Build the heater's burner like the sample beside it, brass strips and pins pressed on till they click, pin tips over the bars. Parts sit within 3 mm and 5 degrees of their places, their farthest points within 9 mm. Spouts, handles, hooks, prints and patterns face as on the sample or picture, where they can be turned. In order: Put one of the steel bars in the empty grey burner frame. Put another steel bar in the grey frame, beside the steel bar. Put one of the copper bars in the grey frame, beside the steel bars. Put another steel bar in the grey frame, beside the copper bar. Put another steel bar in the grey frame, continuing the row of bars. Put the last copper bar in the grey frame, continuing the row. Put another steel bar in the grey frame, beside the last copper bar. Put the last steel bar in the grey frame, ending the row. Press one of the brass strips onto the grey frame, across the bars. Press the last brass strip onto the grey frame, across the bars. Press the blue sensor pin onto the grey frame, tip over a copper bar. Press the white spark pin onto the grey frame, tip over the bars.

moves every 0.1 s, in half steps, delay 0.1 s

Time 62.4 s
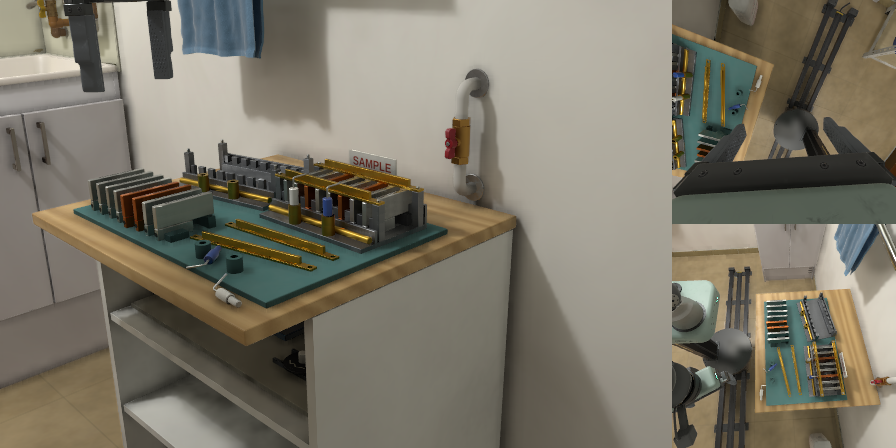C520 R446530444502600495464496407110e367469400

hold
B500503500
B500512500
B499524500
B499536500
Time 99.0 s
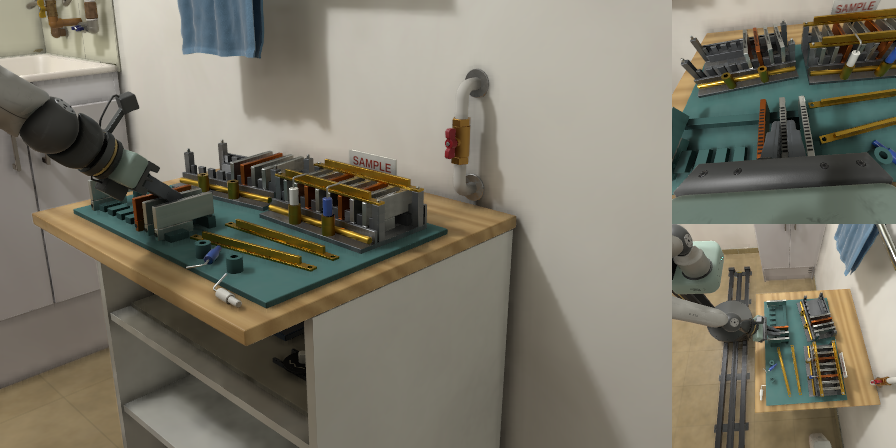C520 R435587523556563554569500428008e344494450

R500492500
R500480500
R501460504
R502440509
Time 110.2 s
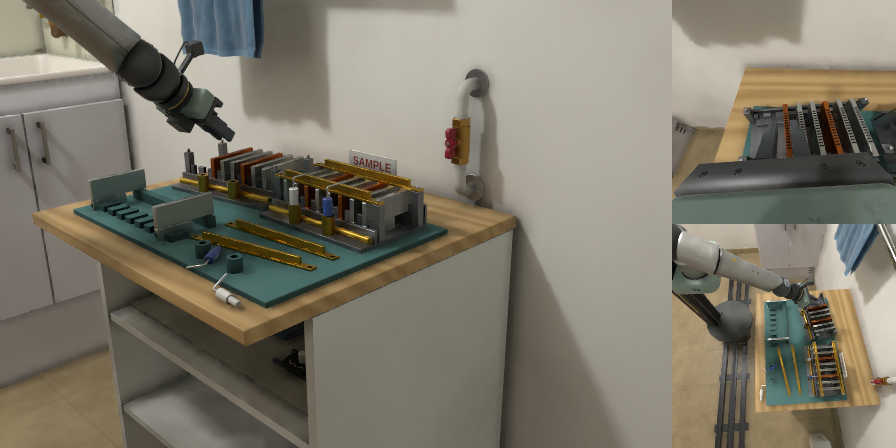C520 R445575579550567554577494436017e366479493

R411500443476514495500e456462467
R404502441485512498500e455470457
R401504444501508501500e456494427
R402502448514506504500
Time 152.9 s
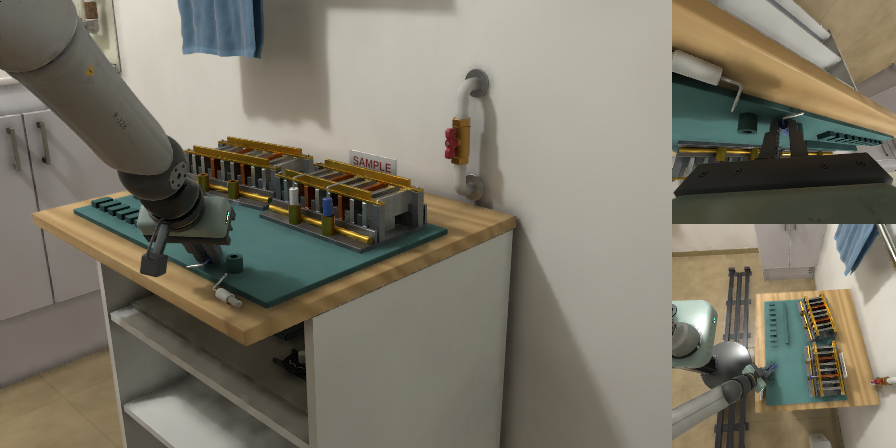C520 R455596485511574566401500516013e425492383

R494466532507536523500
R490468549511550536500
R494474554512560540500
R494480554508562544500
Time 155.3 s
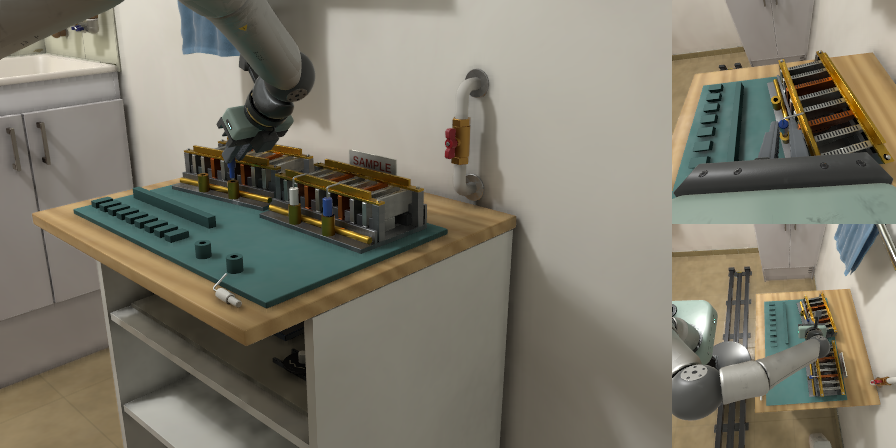C520 R454579554451567556575500566013e452495449

hold
hold
R500506500499502496500
R499512499497504494500
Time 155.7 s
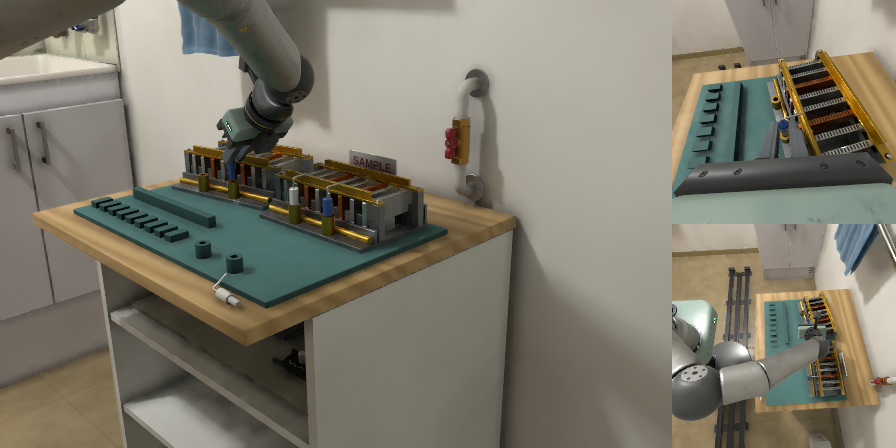C520 R454580554452567556576499565013e452494449

R499514499497502494500
R500518500
R500516500
R499514499
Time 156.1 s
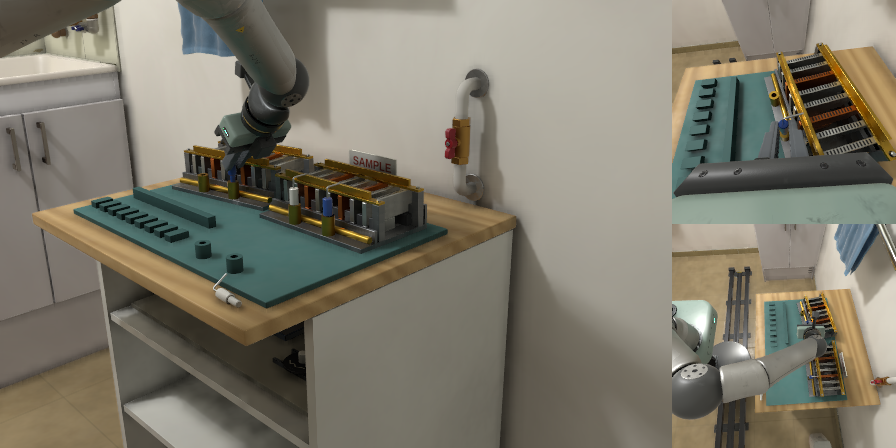C520 R453583554454569556576498565013e452495450

R500510500
hold
hold
R500510500
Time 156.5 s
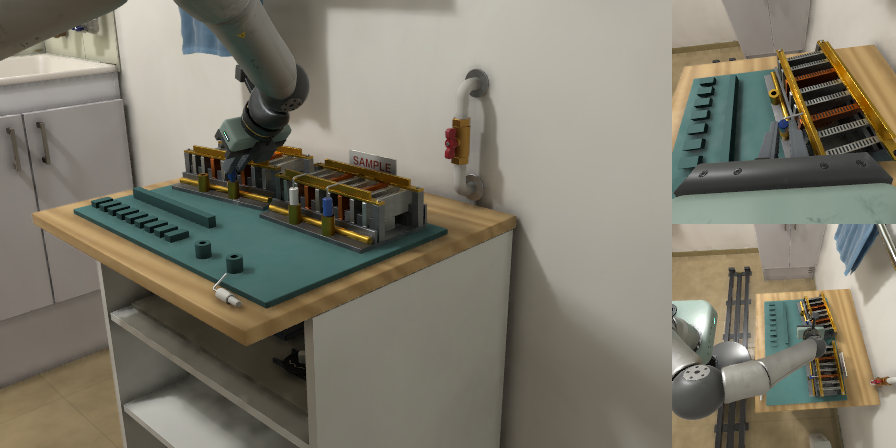C520 R453583554454569556576498565013e452495450

R500516500
R499520501
R497524503
R496522504
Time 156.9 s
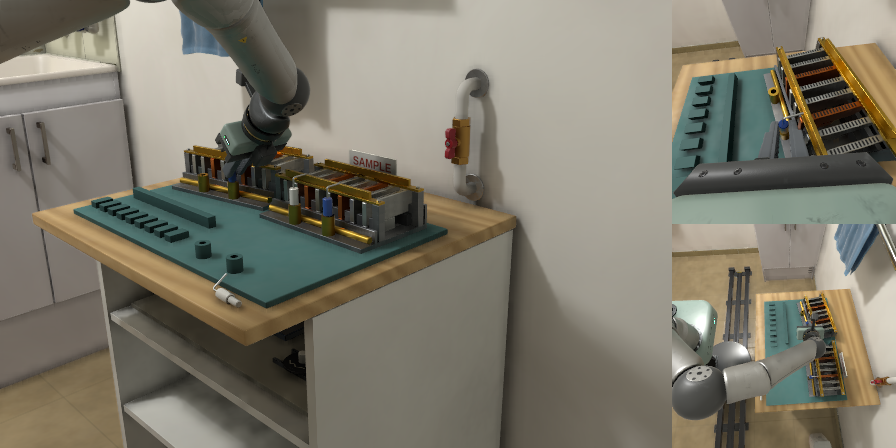C520 R453585554454568557576498565013e453497450

R494526505
R496522504
hold
hold
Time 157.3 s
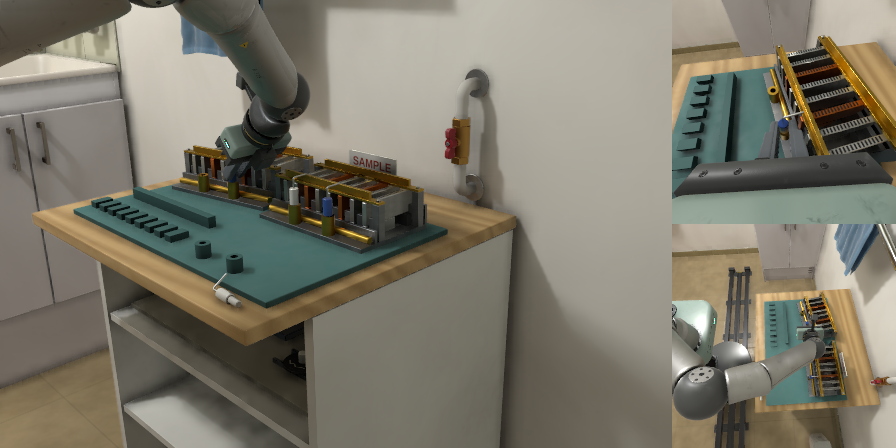C520 R453586554454568557576498565013e453498450

R497512503
R500506500
R501502499
R501496499
hold
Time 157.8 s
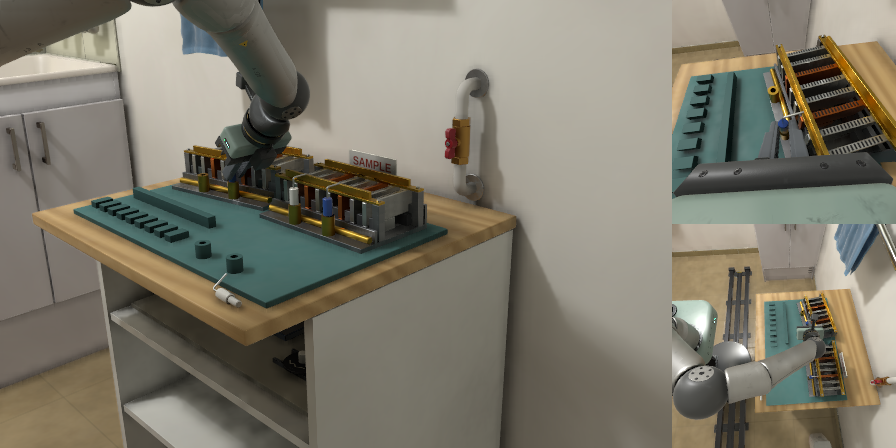C520 R453586554454569556576498565013e453497450

R501496499
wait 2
R501494499
R500494500
hold
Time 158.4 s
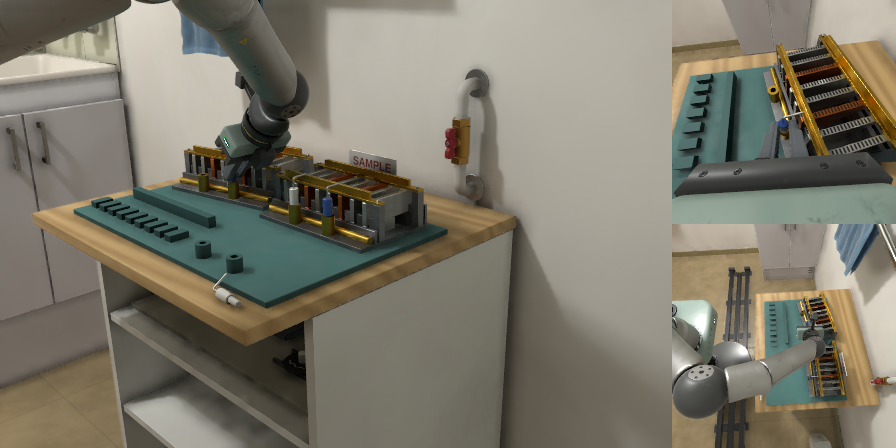C520 R453586554454569556576498565013e453497450

R500494500
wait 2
R500496500501500501510
R500496500501500501507
hold
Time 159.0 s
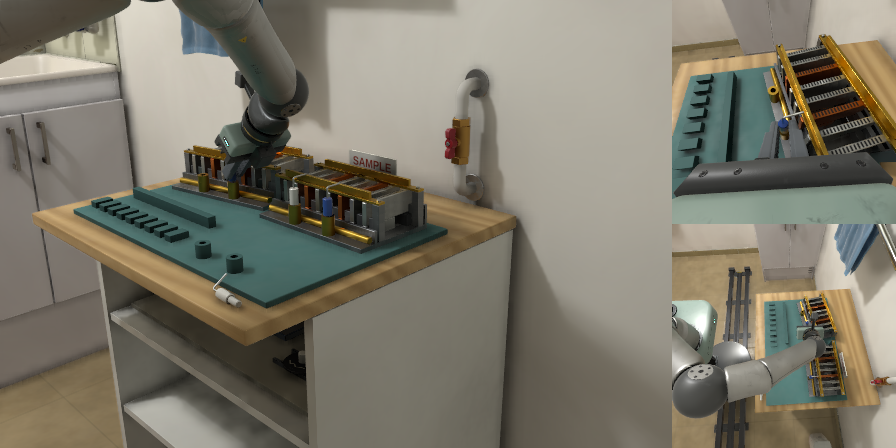C520 R453586554454569556576498565013e453497450

hold
hold
hold
hold
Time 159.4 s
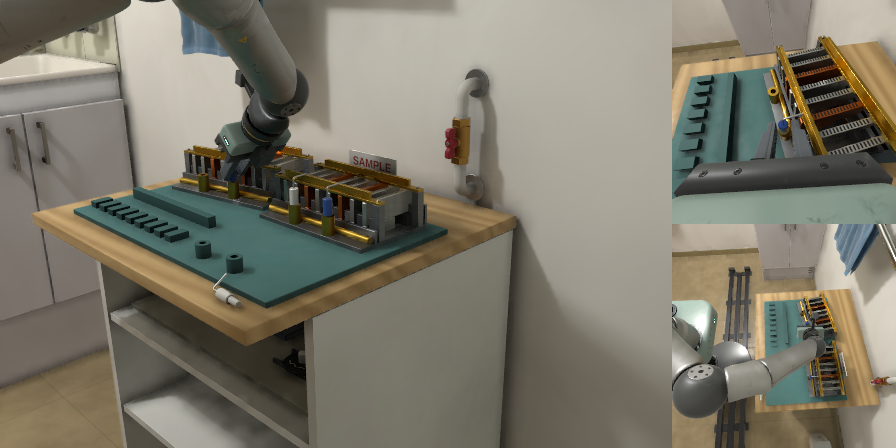C520 R453585555454569556576498565020e452496450

hold
R503496494
R511484488
R515472481
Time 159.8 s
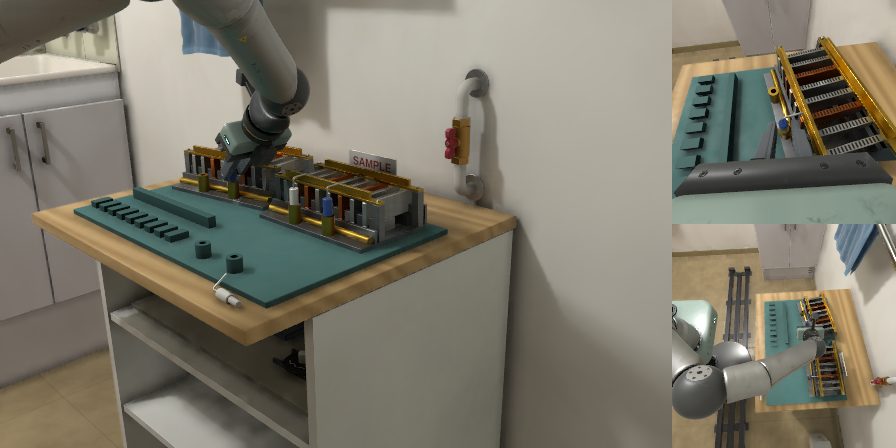C520 R454584553454569556576498565020e452496449

R517464480500502500500
R511468485499516493500
R502478496497536484500
R493486504495554480500
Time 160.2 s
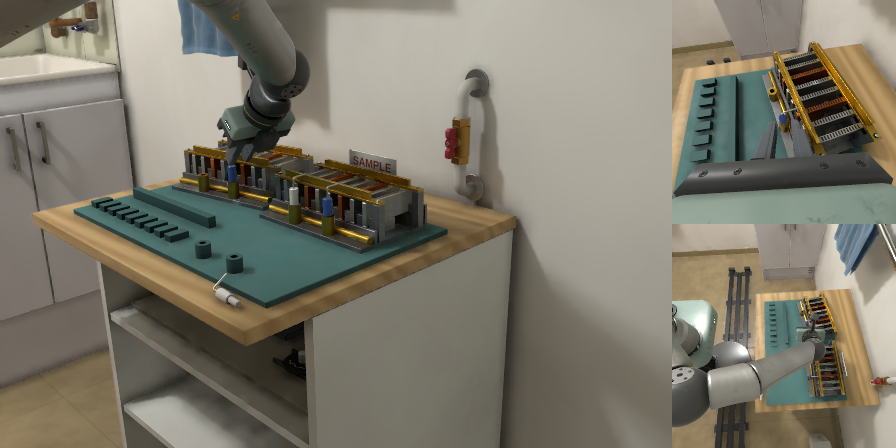C520 R456577550466572561584494554020e448486444

R490492507497568481500
R487494504501576489500
R486492502506578497500
R489492499514576504500
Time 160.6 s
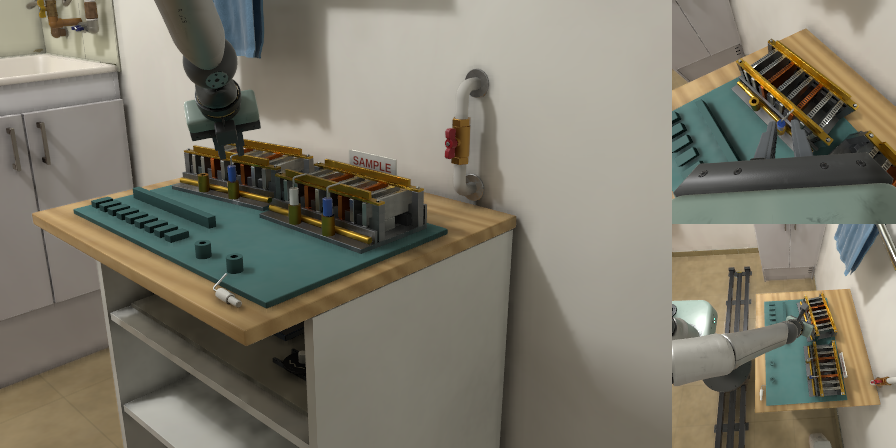C520 R453576551508573568599487502020e436470448

R490490501524574505500
R492492500527570506500e526530498
R493496501525562504500e531538513
R493502501521546502500
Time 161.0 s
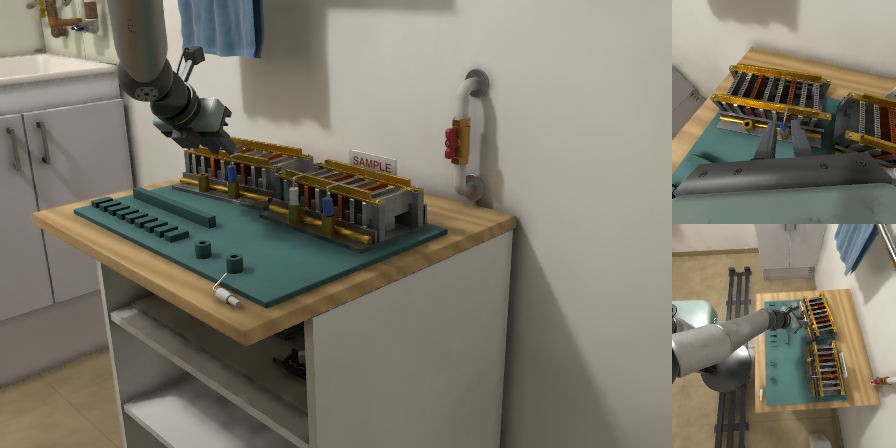C520 R451574551541562567587496451020e440474449

R497510500514528501500
R500510500507514499500
hold
hold
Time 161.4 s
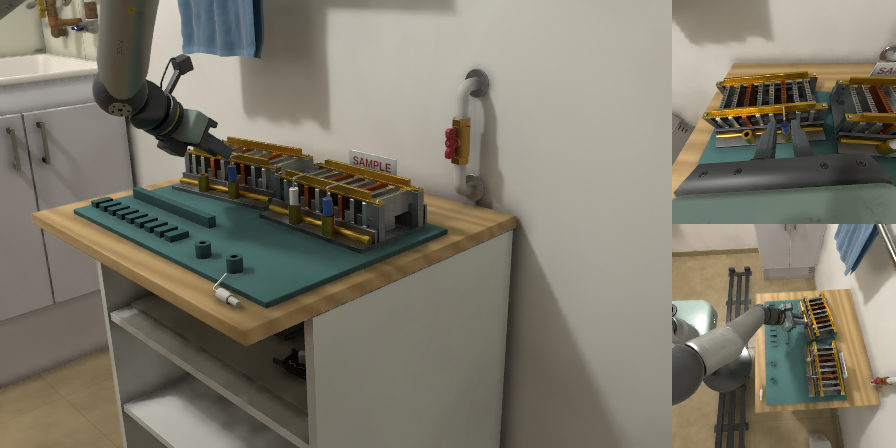C520 R450576551550557565579500439020e444480451

hold
R505506506500500500493
R509510510e504508513
R513514515
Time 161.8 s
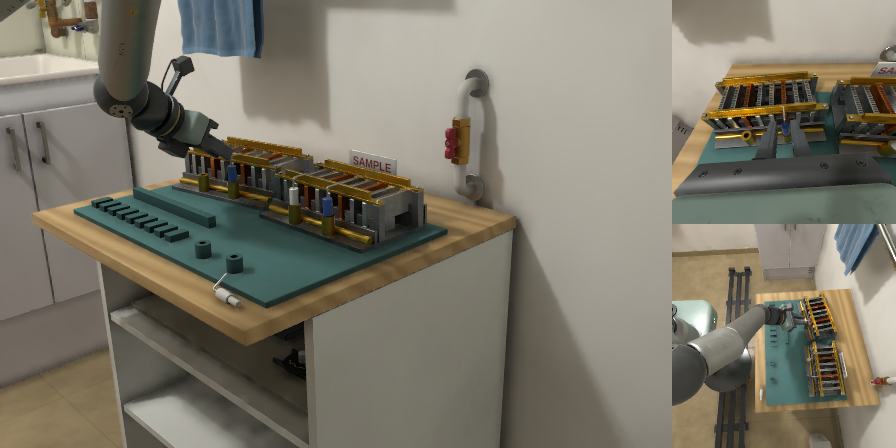C520 R451577553550557565579500439013e444481452

R516516515
R513514515
R509510510
hold
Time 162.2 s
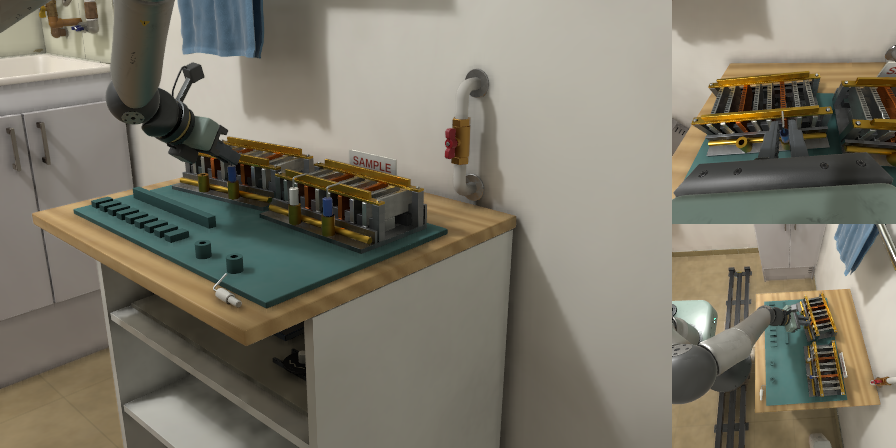C520 R454580556550557565579500439013e446485454

hold
hold
R500500500
R500500500500500500487
hold
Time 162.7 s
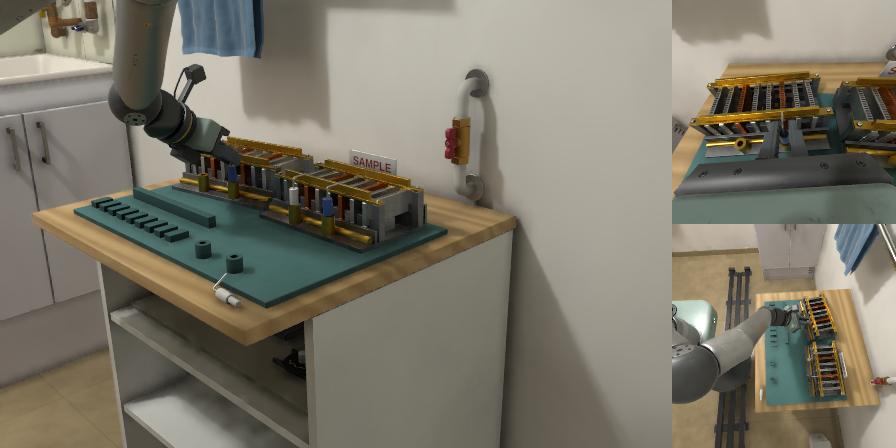C520 R454580556550557565579500439008e446485454

hold
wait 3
R500504500
R500506500
R501514501
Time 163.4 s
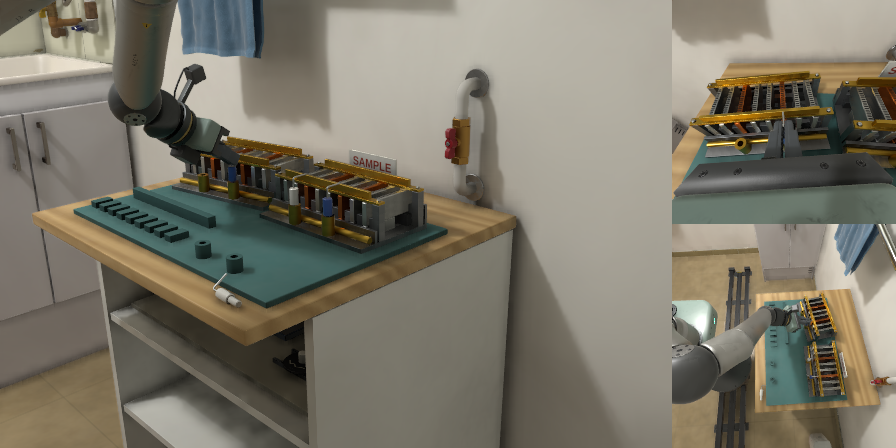C520 R454580556550557565579500439003e447485454

R504520504
R504524504
R505528506
hold
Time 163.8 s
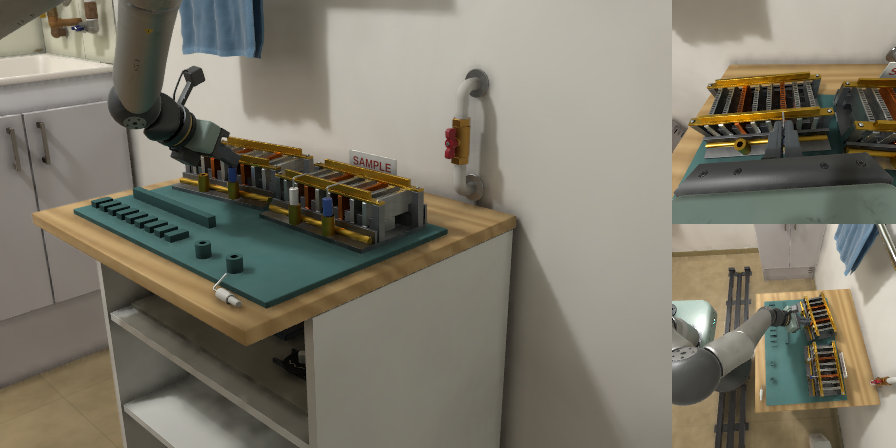C520 R455580556551555566579500439003e448488455

R503528503
hold
hold
R501518499e495496510
R499510496
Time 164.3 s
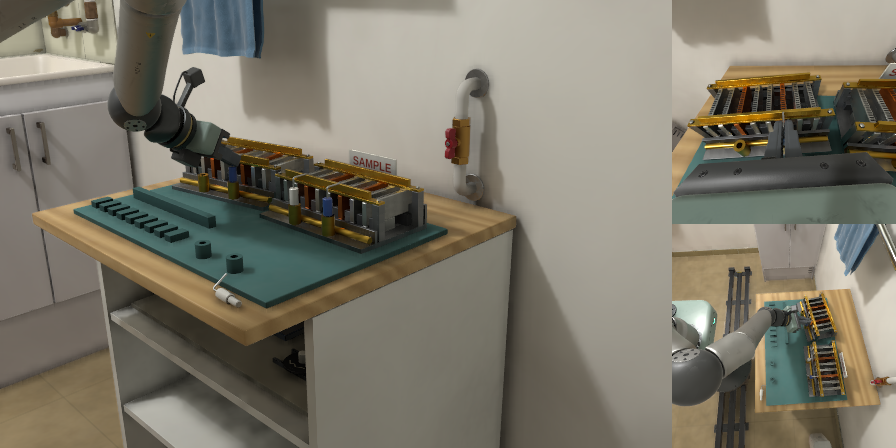C520 R455581556551555566580500439003e448487455

R497504494
R495498494
hold
R497498497
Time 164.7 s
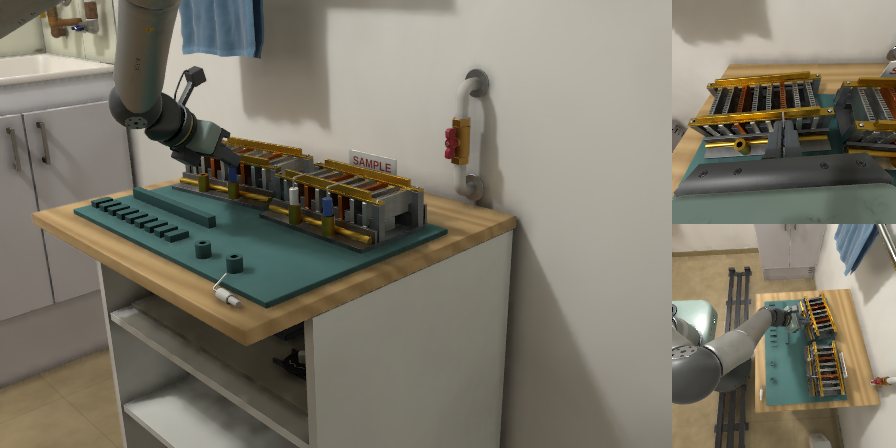C520 R455580556550557565579500439003e447486455

hold
hold
R497498497500500500516
hold
hold
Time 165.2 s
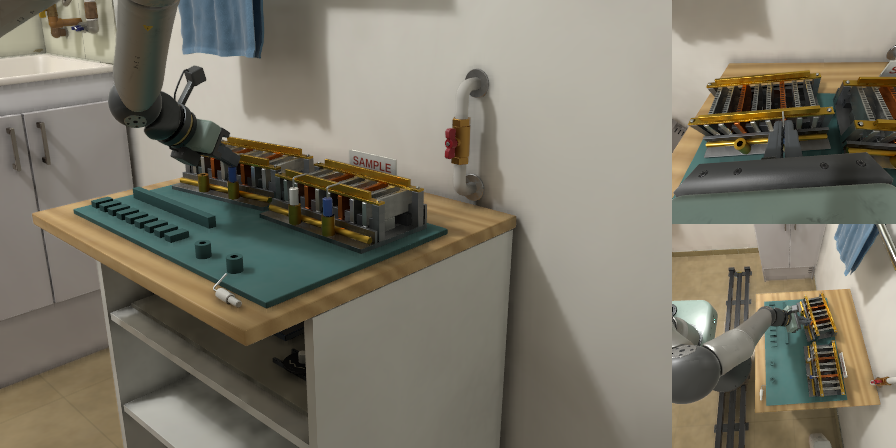C520 R454580556550557566580500439016e447485454

hold
R496496496
R489486485
R486478478499502499500
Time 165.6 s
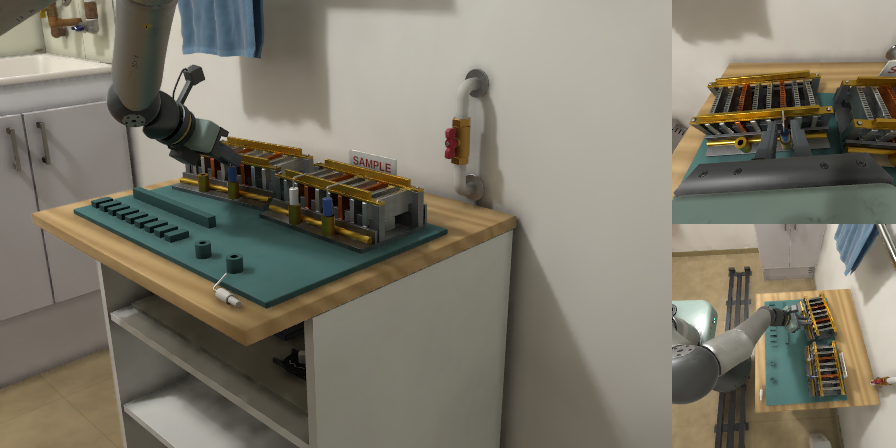C520 R453579555550557565579500439019e446484453

R486472478
R493478471496510501500e473460494
R508490455491526502500e470458511
R519504437486544502500e470464530
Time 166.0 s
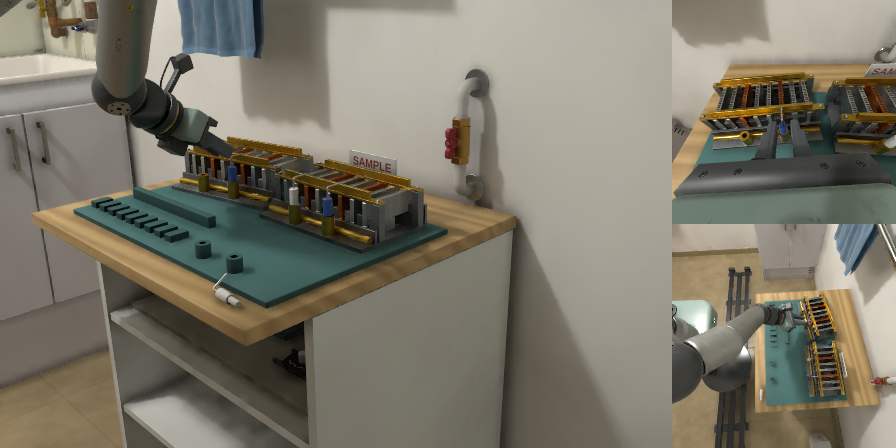C520 R452574548554559561575499434019e441476452

R527512416479562503500e481482530
R528516399477572505500e499504523
R525520388476574506500
R519522381480572507500
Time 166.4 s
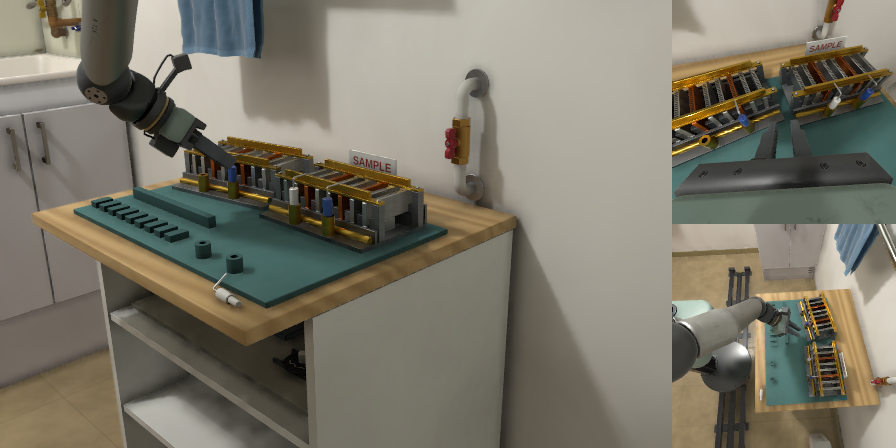C520 R457577529571567522538489408019e439474457

R512524373487570509500
R509526367494566511500e509506471
R507528370504560510500e505500449
R506526373510558505500
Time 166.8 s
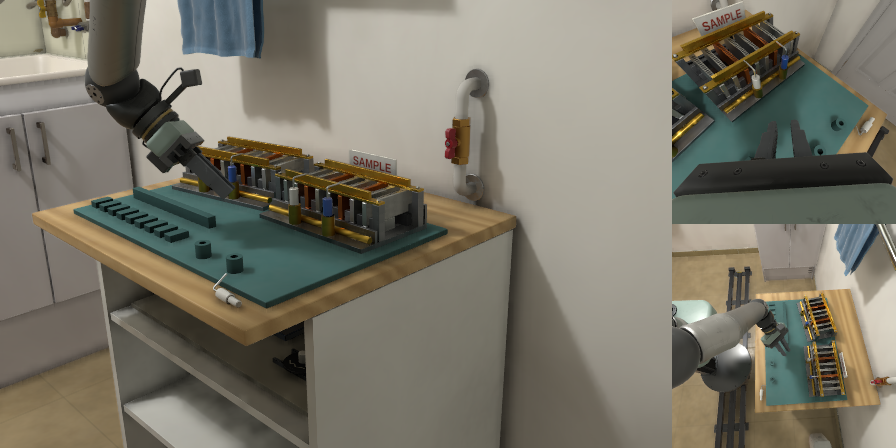C520 R460582501566572481491483402019e440475451

R511524372511560498500
R513522377512562495500
R514520385510560491500
R513518402509554489500
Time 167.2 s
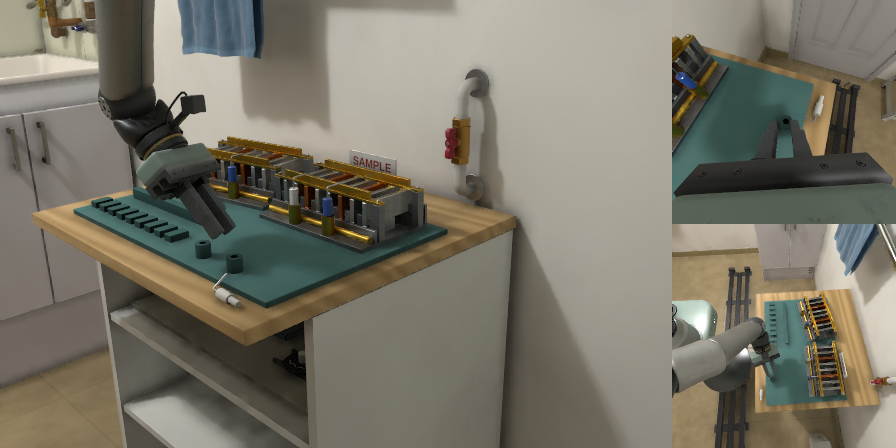C520 R462587474554574460448492415019e441477437

R510520421506544492500e514532441
R507518445504532496500e515534451
R506518468503518497500
R504512486500508497500
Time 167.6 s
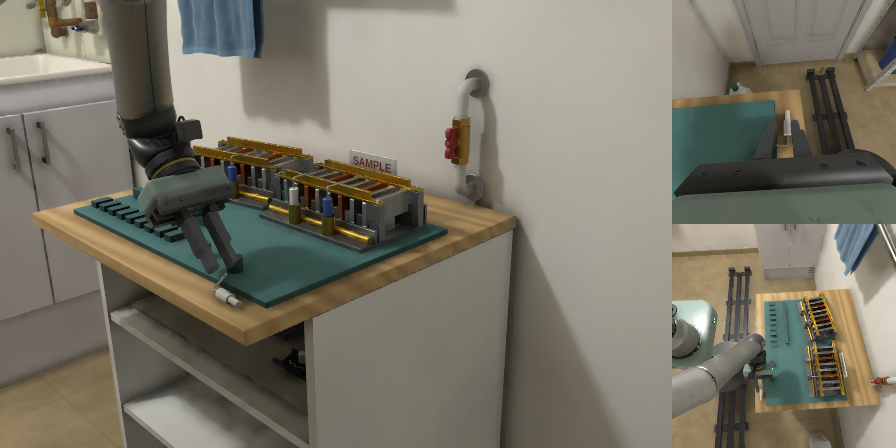C520 R464591459544574449425499434019e444482427

R502506496
hold
R500500500500500500500
hold
R500504500
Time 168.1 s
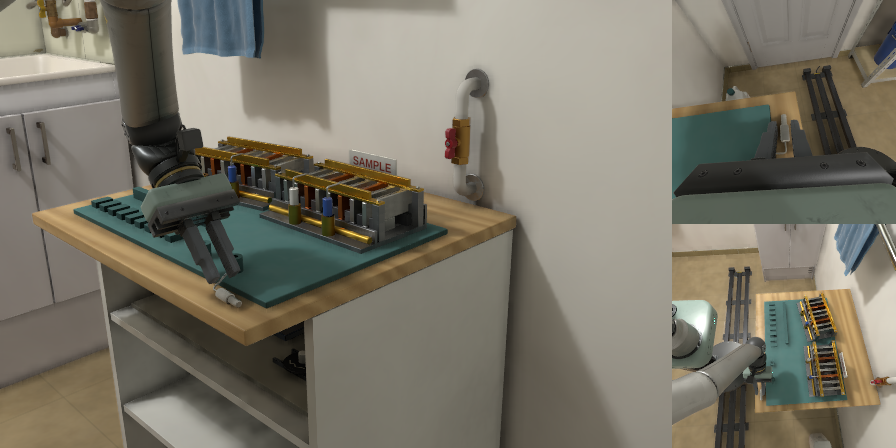C520 R464593458544573448423500436019e444483427

R499512501e509520492
R500518503e516538482
R501524501501500501500e518542484
R500524500
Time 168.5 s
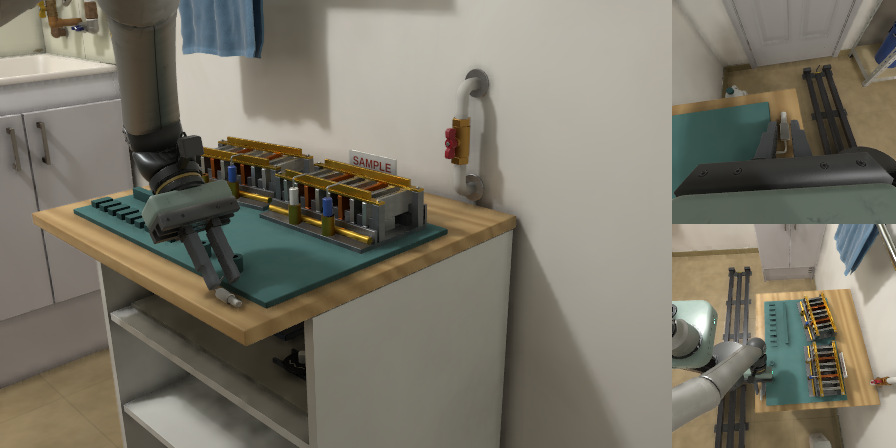C520 R464596458544574448423500436019e447489424

R500520500
R501512501
hold
R500500500
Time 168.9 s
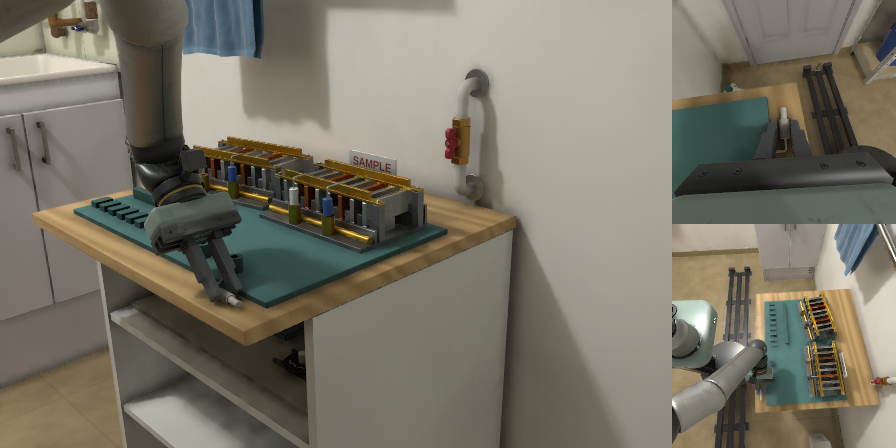C520 R464599458543574448423500436019e448492425

hold
hold
R500500500500500500490
hold
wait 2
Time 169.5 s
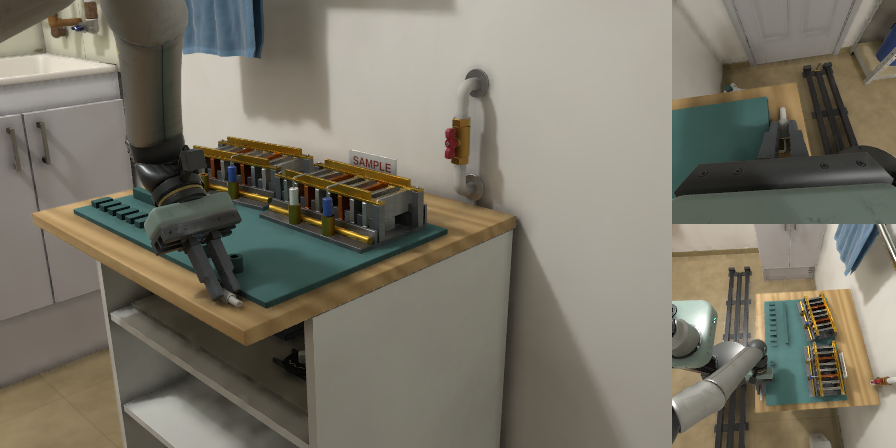C520 R464599458543574448423500436013e448492425

R499494501500500500495
R497482503503500500504
R492474512515504505500
R484470528535510512500
R478474544550514517500
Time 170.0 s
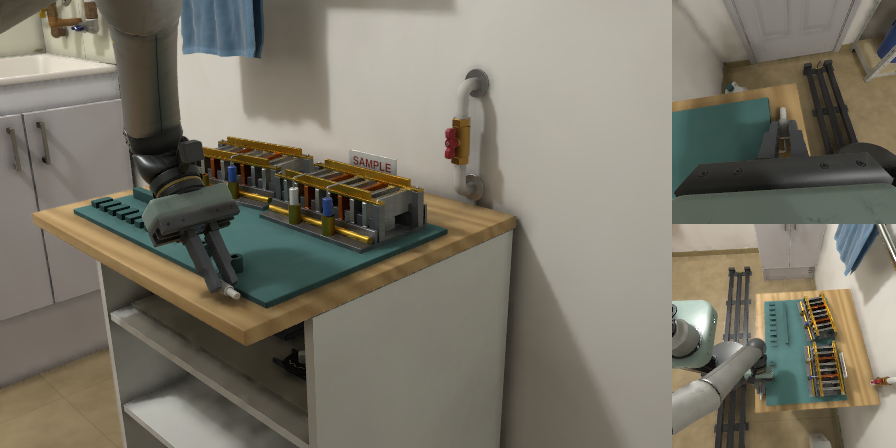C520 R463595460540579454422503437013e444487418

R472480555560516521500
R470484559565518522500
R472484558568522522500
R475484555568524522500
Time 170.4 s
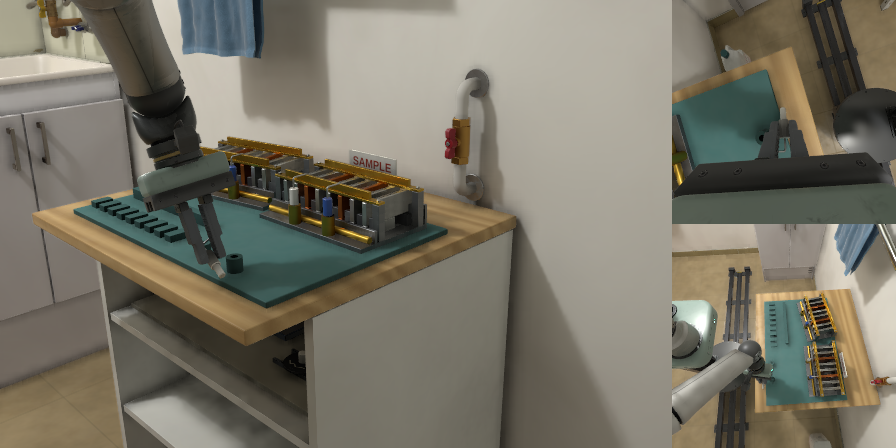C520 R457590472523597490413516453013e435489397

R479482551564526520500
R483478547564530520500e454536423
R487476542563534522500e449504444
R488478538561538520500e451486461
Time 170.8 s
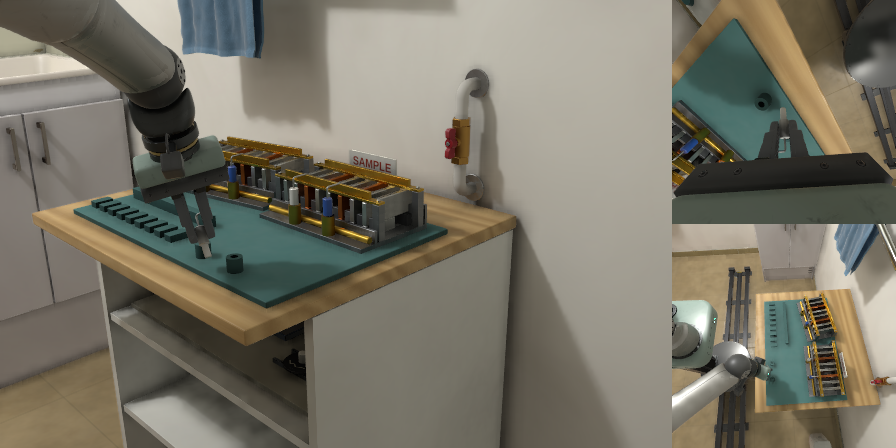C520 R453586483511594533403518482013e425495381

R491480535558538520500e458490468
R493486531551534518500e473450509
R496498522542528516500e493406561
R498506515532522512500
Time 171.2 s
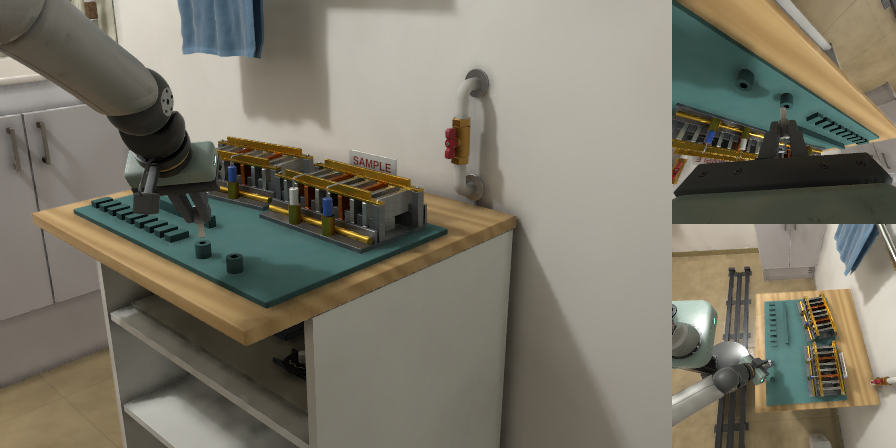C520 R451583490513575565401505513013e420483384

R503512506518512505500
R500514503507504502500
hold
hold
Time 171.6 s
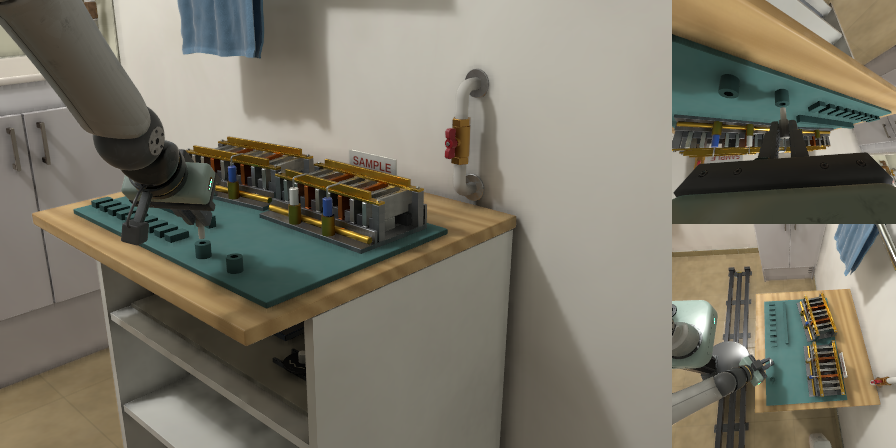C520 R451585491515568572402500521013e422477392

R501500499
hold
R500502500
R500508500499496499500e505514493
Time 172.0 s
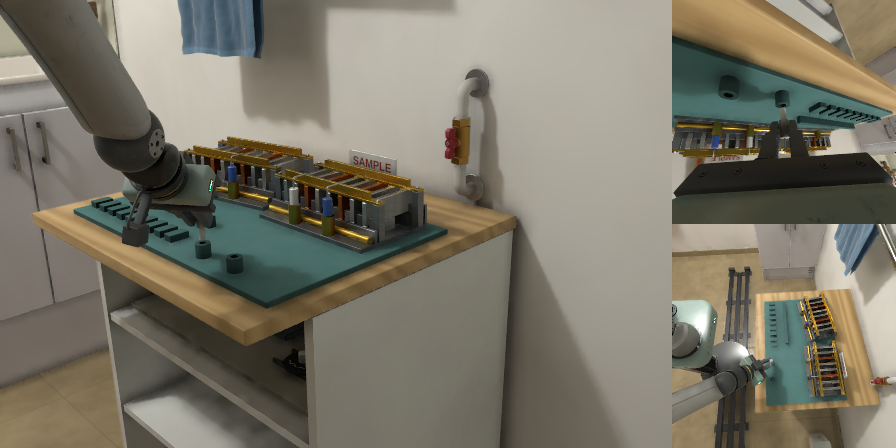C520 R451585491515568572402500521013e422478392

R500516500e509524486
R500520497500498500500e514518498
R500526497e518504516
R500522500e516502518
